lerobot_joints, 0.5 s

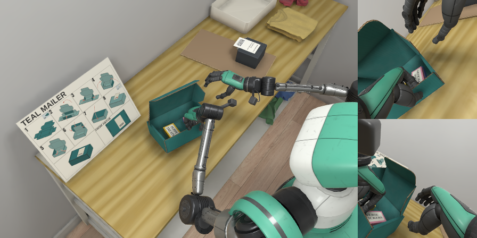R joints 76 55 -79 106 27 -19 61, 612 -73 164, 43 45 -79, 73 35 59, 56, tips 15 12 124, 21 82 125, 4 82 125, -13 83 122, -27 85 109. L joints 45 11 -36 102 14 -100 34, 534 43 86, -12 1 -99, -99 7 12, 0, tips 15 -38 124, 20 -51 125, 5 -51 124, -13 -51 121, -28 -52 109. Torso joints 230. Base. Camera -30 519 1149, 49 -33 -81, -54 -84 1
{"right_j1.pos": 76.0, "right_j2.pos": 54.8, "right_j3.pos": -79.0, "right_j4.pos": 106.2, "right_j5.pos": 27.5, "right_j6.pos": -18.8, "right_j7.pos": 61.3, "right_grip.pos": 58, "right_thumb_x.pos": 14.8, "right_thumb_y.pos": 11.8, "right_thumb_z.pos": 124.4, "right_index_x.pos": 21.2, "right_index_y.pos": 82.4, "right_index_z.pos": 125.0, "right_middle_x.pos": 3.9, "right_middle_y.pos": 82.3, "right_middle_z.pos": 125.1, "right_ring_x.pos": -12.7, "right_ring_y.pos": 82.8, "right_ring_z.pos": 121.7, "right_little_x.pos": -27.4, "right_little_y.pos": 84.7, "right_little_z.pos": 109.4, "left_j1.pos": 44.9, "left_j2.pos": 10.6, "left_j3.pos": -35.5, "left_j4.pos": 102.1, "left_j5.pos": 14.4, "left_j6.pos": -100.0, "left_j7.pos": 34.5, "left_grip.pos": 0, "left_thumb_x.pos": 15.4, "left_thumb_y.pos": -38.2, "left_thumb_z.pos": 123.9, "left_index_x.pos": 19.5, "left_index_y.pos": -51.0, "left_index_z.pos": 125.3, "left_middle_x.pos": 4.6, "left_middle_y.pos": -51.3, "left_middle_z.pos": 124.3, "left_ring_x.pos": -13.0, "left_ring_y.pos": -50.9, "left_ring_z.pos": 121.3, "left_little_x.pos": -27.7, "left_little_y.pos": -52.0, "left_little_z.pos": 109.0, "t1.pos": 229.9, "forward.pos": 0.0, "left.pos": 0.0, "turn_left.pos": 0.0}

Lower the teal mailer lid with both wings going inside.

{"right_j1.pos": 77.3, "right_j2.pos": 54.9, "right_j3.pos": -80.4, "right_j4.pos": 106.2, "right_j5.pos": 26.5, "right_j6.pos": -18.6, "right_j7.pos": 63.0, "right_grip.pos": 58, "right_thumb_x.pos": 15.5, "right_thumb_y.pos": 12.2, "right_thumb_z.pos": 124.4, "right_index_x.pos": 21.2, "right_index_y.pos": 82.2, "right_index_z.pos": 125.0, "right_middle_x.pos": 3.9, "right_middle_y.pos": 82.5, "right_middle_z.pos": 125.2, "right_ring_x.pos": -12.6, "right_ring_y.pos": 82.5, "right_ring_z.pos": 121.8, "right_little_x.pos": -27.4, "right_little_y.pos": 84.9, "right_little_z.pos": 109.4, "left_j1.pos": 62.5, "left_j2.pos": 8.2, "left_j3.pos": -38.6, "left_j4.pos": 81.0, "left_j5.pos": 31.2, "left_j6.pos": -106.3, "left_j7.pos": 34.6, "left_grip.pos": 0, "left_thumb_x.pos": 17.6, "left_thumb_y.pos": -56.9, "left_thumb_z.pos": 116.1, "left_index_x.pos": 20.1, "left_index_y.pos": -40.4, "left_index_z.pos": 121.2, "left_middle_x.pos": 4.0, "left_middle_y.pos": -47.9, "left_middle_z.pos": 123.3, "left_ring_x.pos": -12.5, "left_ring_y.pos": -48.3, "left_ring_z.pos": 120.1, "left_little_x.pos": -27.0, "left_little_y.pos": -51.0, "left_little_z.pos": 108.6, "t1.pos": 229.5, "forward.pos": 0.0, "left.pos": -0.1, "turn_left.pos": 0.0}
